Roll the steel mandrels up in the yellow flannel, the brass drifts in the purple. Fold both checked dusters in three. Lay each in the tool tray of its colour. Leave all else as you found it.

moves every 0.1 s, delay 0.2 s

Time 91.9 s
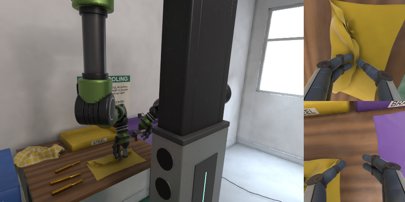C512 R487610498472591531574500567036t500473645i512526647m488526647e564528428 L463619460483597518565525428002t500510646i512490647m488491647e460535380

Lt500494500i500506500m500506500
Lt500494500i500506500m500506500
Li500506499m500505499
Lt500493497i500506497m500507497
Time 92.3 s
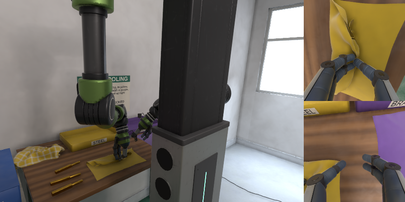C512 R487610499472591531574500567036t500473645i512526647m488526647e564528428 L463620460484597518565524428000t500506647i512493648m488495648e460535381

Lt500482491i500514493m500514493
Lt500474484i500521489m500521489
Lt500473483i500523488m500522488
hold
Lm500519489
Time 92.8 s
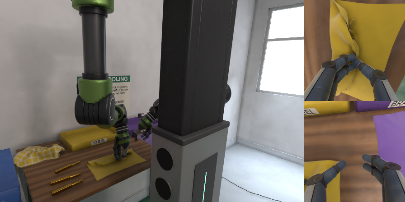C512 R487610498472591531574500567036t500473645i512526647m488526647e564528428 L463620460484597518565524428000t500503646i512495647m488500646e460535381

hold
L500499500
hold
L500498500
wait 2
L501499499
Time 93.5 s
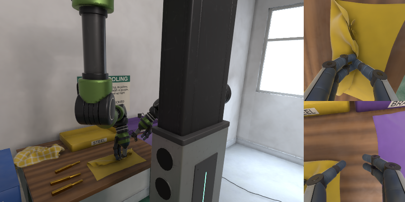C512 R487610498472591531574500567036t500473645i512526647m488526647e564528428 L463620460484597518565524428000t500503645i512495647m488500646e460535381

hold
hold
hold
hold
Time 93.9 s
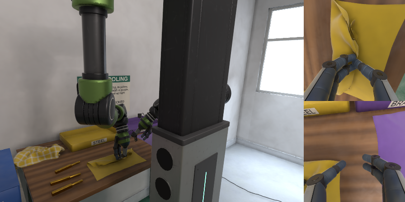C512 R487610498472591531574500567036t500473645i512526647m488526647e564528428 L463619460484597518565524428000t500503645i512495647m488500646e460535381

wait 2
L499495500
L497490501
L494483503
L491479505500500499500
L489479507499500499500
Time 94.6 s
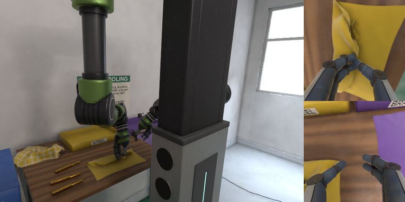C512 R487610498472591531574500567036t500473645i512526647m488526647e564528428 L462617460484597518565524428000t500503645i512495647m488500646e460535380

L488482509498500498500
L490486509
L492490507498500499500
L495494504
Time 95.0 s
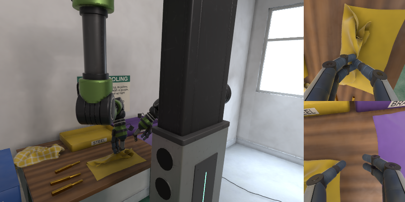C512 R487610498472591531574500567036t500473645i512526647m488526647e564528428 L459611463486598516565522427000t500503645i512495647m488500646e460535382

hold
hold
hold
hold
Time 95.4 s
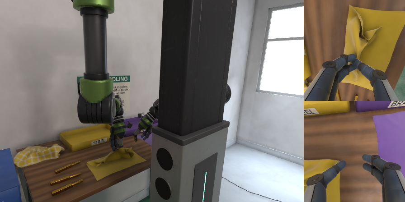C512 R487610499472591531574500567036t500473645i512526647m488526647e564528428 L458610464486598515565521427000t500503645i512495647m488500646e460535384

hold
L496496503
L491493508
L484489515
L479489520
L475493525499500499500
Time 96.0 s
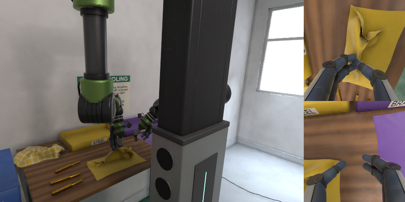C512 R487610498472591531574500567036t500473645i512526647m488526647e564528428 L456608466486598515565521427000t500503645i512495647m488500646e460535386

L473499527498500497500
L472506529495499495500
L473512528494499494500
L475518526493500494500
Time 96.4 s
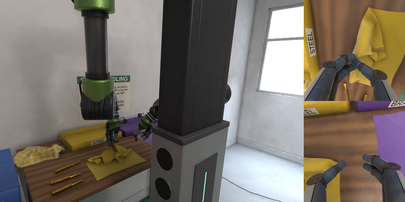C512 R487610498472591531574500567036t500473645i512526647m488526647e564528428 L449607474488598514565519427000t500503645i512495647m488500646e458534397

L478521523493500493500
L482523519493500494500
L486523514494500494500
L491520509495500496500
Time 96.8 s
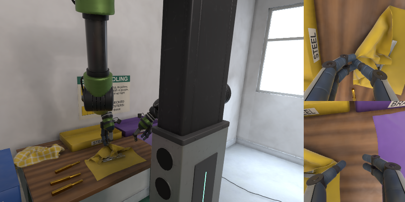C512 R487610499472591531574500567036t500473645i512526647m488526647e564528428 L440614483496600505567507426000t500503645i512495647m488500646e452530414

L494515506497500497500
L497509503
hold
hold
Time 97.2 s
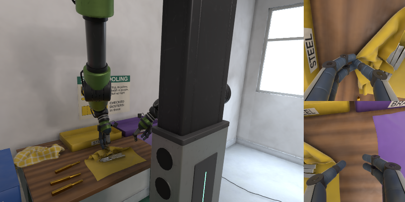C512 R487610499472591531574500567036t500473645i512526647m488526647e564528428 L438619486499600500567501426000t500503645i512495647m488500646e448525424

L500500499500500500500
hold
hold
hold
Lt500479487i500518490m500515491
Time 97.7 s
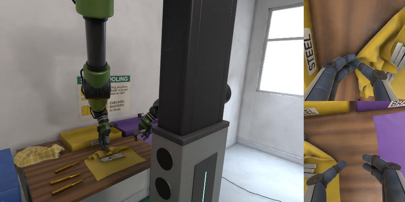C512 R487610499472591531574500567036t500473645i512526647m488526647e564528428 L438620486500600500567500426000t500503645i512495647m488500646e448525425

L500499499t500494494i500506495m500502496
L499499500t500511499i500491499m500488500
Lt500516501i500486500m500482501
Lt500518502i500485501m500485501
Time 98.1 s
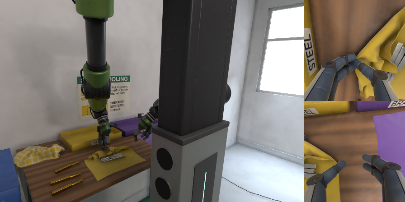C512 R487610499472591531574500567036t500473645i512526647m488526647e564528428 L437620486500600500567500426000t500507644i512492646m488495645e448525425

L499500500t500511502i500491501m500490501
Lt500504500i500497500
hold
Lt500499500
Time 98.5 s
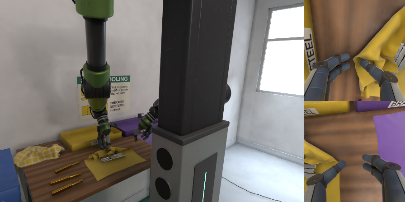C512 R487610499472591531574500567036t500473645i512526647m488526647e564528428 L437620486500600500567500426023t500521646i512481647m488482647e447524426

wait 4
L500497499500497500500
L500495500500494500500
L499493500500489500500
L499492500500486500500
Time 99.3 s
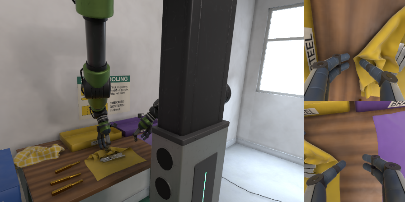C512 R487610499472591531574500567036t500473645i512526647m488526647e564528428 L437620486500600500569500427022t500520646i512481646m488482647e447525425

L499491499500483500500
L499490499500483500500
L499490499500482500500
L499491498500482500500
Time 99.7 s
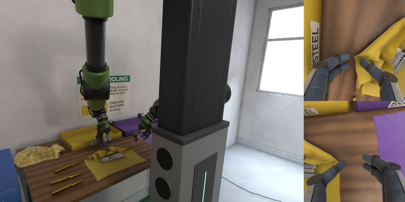C512 R487610499472591531574500567036t500473645i512526647m488526647e564528428 L437617487500600500581500442022t500520646i512481646m488482647e447526422

L499491498500482500500
L499491498501483500500
L499492497501483500500
L499492496501482500500
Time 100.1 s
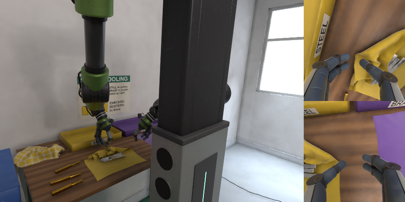C512 R487610499472591531574500567036t500473645i512526647m488526647e564528428 L436614486500600500590500456022t500520646i512481646m488482647e448528418

L499492495500482500500
L499492494500482500500
L499492493500482500500
L498493492500482500500
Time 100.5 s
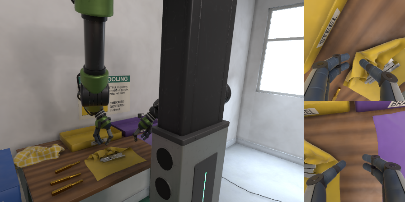C512 R487610499472591531574500567036t500473645i512526647m488526647e564528428 L436612485500600500597500475022t500520646i512481646m488482647e449530413

L498493491500482500500
L498493490500482500500
L499493490501482500500
L499493489500482500500
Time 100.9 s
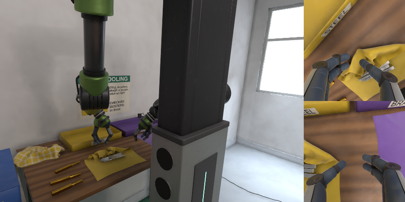C512 R487610499472591531574500567036t500473645i512526647m488526647e564528428 L435610483500600500600500495022t500520646i512481646m488482647e450532407

L499494489500483500500
L498495490500486500500
L499497492500489500500
L499497494501492500500
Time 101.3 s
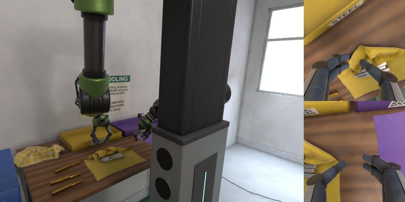C512 R487610499472591531574500567036t500473645i512526647m488526647e564528428 L434608480500600500599500515022t500520646i512481646m488482647e452533401

hold
hold
L501499499500499500500
hold
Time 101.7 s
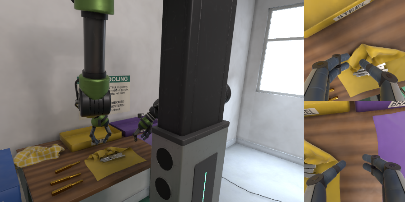C512 R487610499472591531574500567036t500473645i512526647m488526647e564528428 L434607479500600500598500520022t500520646i512481646m488482647e453534398

hold
hold
R496498496499500499500t500505500i500495500m500495500 L498500495500498500500t500504500i500496500m500495500
R490497491498500498500 L495500491500496500500
R482495485496500496500t500505500i500495500m500495500 L491501484500493500500
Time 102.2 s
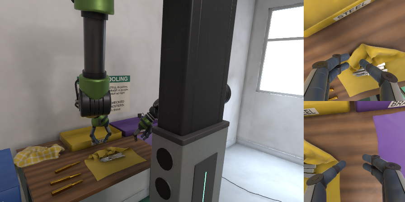C512 R487610498472591531574500567034t500474645i512525647m488525647e564528428 L434607478500600500598500521023t500521646i512480646m488481647e453534398

R476494479495500495500t500503499 L488501479500490500500
R472494476494500494500t500508497i500494498m500494498 L486502476500488500500
R470494474493500494500t500502499i500498499m500498499 L485502475500487500500
R469495474493500494500t500505499i500496499m500496499 L485502475500488501500
